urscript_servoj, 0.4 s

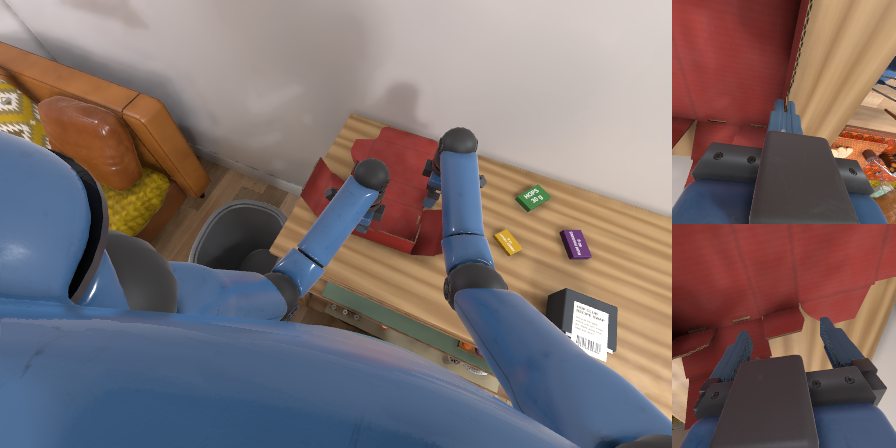R joints -15 33 65 -3 -88 -73, 647 -77 86, 17 0 -99, 98 -4 17, 94. L joints -19 12 93 1 -108 -73, 473 80 62, -4 0 -100, -100 4 4, 2. Torso joints 680. Base. Camera 87 21 826, 43 15 -89, 33 -94 0
servoj([-0.2571, 0.5764, 1.1270, -0.0441, -1.5379, -1.2791]) # right
rq_move(0) # right
servoj([-0.3243, 0.2069, 1.6307, 0.0140, -1.8810, -1.2826]) # left
rq_move(248) # left
set_torso([0.680])
set_base([0.000, 0.000, 0.0000])

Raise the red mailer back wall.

servoj([-0.2583, 0.5823, 1.1129, -0.0443, -1.5300, -1.2743]) # right
servoj([-0.3233, 0.2059, 1.5988, 0.0161, -1.8590, -1.2837]) # left
rq_move(255) # left
set_torso([0.679])
set_base([0.000, 0.000, -0.0001])
